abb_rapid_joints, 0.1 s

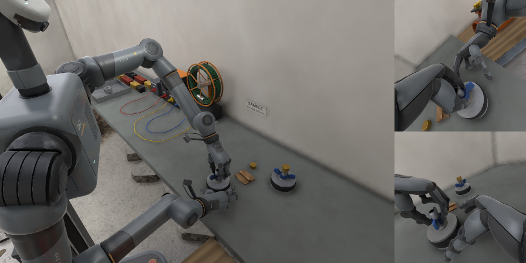R joints -16 12 -32 107 -2 -24 73, 496 -31 896, 29 78 -55, 94 -35 0, 96, tips 17 -13 121, 29 106 123, 6 107 124, -13 40 66. L joints 90 48 -127 94 -10 10 97, 518 28 926, -2 1 -100, -32 95 1, 25, tips 17 -25 123, 25 -66 124, 6 -67 125, -13 -42 57. Torso joints 768. Base. Camera 286 -588 1595, 21 80 -57, 96 -29 -6
T_ROB_R: MoveAbsJ [-15.6,11.8,-32.0,106.9,-1.8,-24.2,72.9], vmax, fine, tool0;
T_ROB_R: g_MoveTo 96.0;
T_ROB_R: Set_thumb [16.9,-13.0,121.4];
T_ROB_R: Set_index [29.1,106.3,123.0];
T_ROB_R: Set_middle [5.6,106.7,124.3];
T_ROB_R: Set_ring [-13.1,40.0,66.5];
T_ROB_L: MoveAbsJ [89.7,47.8,-126.5,94.4,-9.8,9.5,96.7], vmax, fine, tool0;
T_ROB_L: g_MoveTo 25.0;
T_ROB_L: Set_thumb [16.8,-25.1,123.1];
T_ROB_L: Set_index [25.3,-66.4,124.5];
T_ROB_L: Set_middle [5.6,-66.9,124.5];
T_ROB_L: Set_ring [-13.5,-42.2,56.7];
Set_torso [768.0];
Set_base [0.0,0.0,0.0];

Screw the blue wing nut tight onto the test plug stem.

T_ROB_R: MoveAbsJ [-13.9,6.4,-32.3,101.7,-4.8,-23.3,72.2], vmax, fine, tool0;
T_ROB_R: Set_thumb [16.5,-12.9,122.0];
T_ROB_R: Set_index [29.1,106.0,123.5];
T_ROB_R: Set_middle [5.6,106.9,125.1];
T_ROB_R: Set_ring [-13.2,40.0,66.2];
T_ROB_L: MoveAbsJ [88.8,47.5,-126.2,94.0,-9.9,9.1,96.2], vmax, fine, tool0;
T_ROB_L: g_MoveTo 10.4;
T_ROB_L: Set_thumb [18.7,-42.5,118.3];
T_ROB_L: Set_index [24.3,-58.3,122.1];
T_ROB_L: Set_middle [5.6,-58.6,121.3];
T_ROB_L: Set_ring [-13.3,-41.5,57.3];
